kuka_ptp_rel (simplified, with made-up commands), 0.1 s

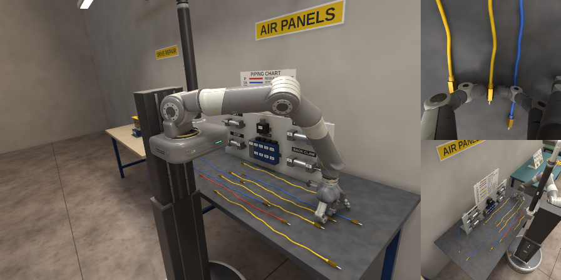R joints -25 80 32 80 -71 44 -14, 464 432 7, 0 0 -100, 6 100 0, 19, tips 0 -22 158, 30 125 157, 0 21 160, -30 125 157. Torso joints 985. Base. Camera 825 -463 701, -75 59 -31, 64 76 -10

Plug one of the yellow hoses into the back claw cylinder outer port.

GRIP(10.6)
SET_middle({middle_x 0.0, middle_y -2.0, middle_z 0.1})
